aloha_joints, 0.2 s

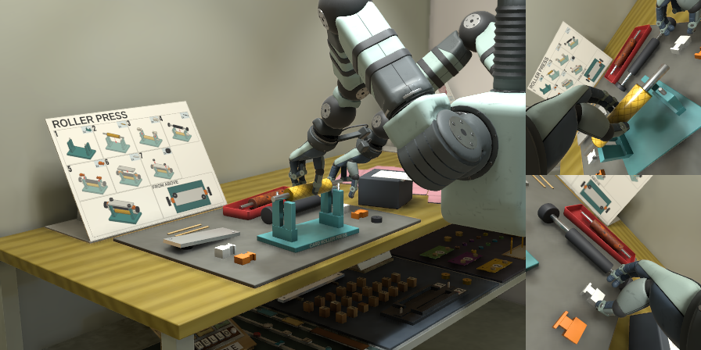R joints 134 29 20 109 19 10 -16, 555 -214 60, 1 15 -99, 100 -3 1, 37, tips 12 15 105, 20 64 106, 5 64 105, -8 34 55. L joints 141 -2 45 111 40 2 12, 491 5 120, -1 0 -100, -100 9 1, 24, tips 13 -21 104, 20 -57 105, 5 -58 105, -8 -36 47. Torso joints 670. Base. Camera -460 1219 493, 65 -73 -22, -75 -66 -2
[2.469, -0.037, 0.786, 1.944, 0.692, 0.029, 0.218, 0.30, 0.013, -0.021, 0.104, 0.020, -0.057, 0.105, 0.005, -0.058, 0.105, -0.008, -0.036, 0.047, 2.341, 0.513, 0.356, 1.907, 0.327, 0.180, -0.283, 0.46, 0.012, 0.015, 0.105, 0.020, 0.064, 0.106, 0.005, 0.064, 0.105, -0.008, 0.034, 0.055, 0.670, 0.000, 0.000, 0.000]

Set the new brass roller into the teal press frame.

[2.437, -0.053, 0.772, 1.947, 0.686, 0.069, 0.230, 0.11, 0.016, -0.045, 0.095, 0.019, -0.045, 0.102, 0.004, -0.047, 0.100, -0.008, -0.036, 0.047, 2.342, 0.513, 0.356, 1.908, 0.327, 0.181, -0.283, 0.46, 0.012, 0.015, 0.105, 0.020, 0.064, 0.106, 0.005, 0.064, 0.105, -0.008, 0.034, 0.055, 0.670, 0.000, 0.000, 0.000]
